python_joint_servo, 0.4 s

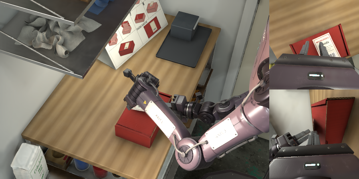R joints -23 -7 -34 85 37 13 87, 441 -27 920, 96 -6 -27, -27 1 -96, 0. L joints 32 16 -48 80 -54 -55 69, 531 8 934, 32 -20 -93, -53 -85 0, 36. Torso joints 906. Base. Camera 206 915 2135, 22 -62 -76, -94 -33 0
right.servo_j([-0.405, -0.127, -0.600, 1.475, 0.652, 0.220, 1.520])
right.gripper.move(0.000)
left.servo_j([0.561, 0.285, -0.837, 1.398, -0.947, -0.952, 1.210])
left.gripper.move(0.036)
torso.move(0.906)
base.move(0.000, 0.000, 0.000)

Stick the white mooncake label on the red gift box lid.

right.servo_j([-0.405, -0.132, -0.596, 1.463, 0.650, 0.217, 1.523])
left.servo_j([0.595, 0.208, -0.948, 1.288, -0.807, -0.931, 1.170])
